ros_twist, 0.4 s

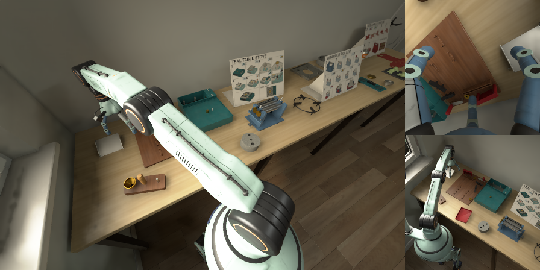R 631 91 170, -21 -4 -98, 96 18 -21, 138, tips 0 -77 147, 67 38 146, -66 38 147. Base. Camera 25 158 700, 46 -43 -78, -69 -73 0

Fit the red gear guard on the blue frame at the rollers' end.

twist: {linear: {x: 0.000, y: 0.000, z: 0.000}, angular: {x: 0.00, y: 0.00, z: 0.00}}
gripper: {position: 0.138}
thumb: {thumb_x: 0.000, thumb_y: 0.000, thumb_z: 0.000}
index: {index_x: 0.000, index_y: 0.000, index_z: 0.000}
middle: {middle_x: 0.000, middle_y: 0.000, middle_z: 0.000}
cmd_vel: {linear: {x: 0.075, y: 0.071}, angular: {z: -0.222}}
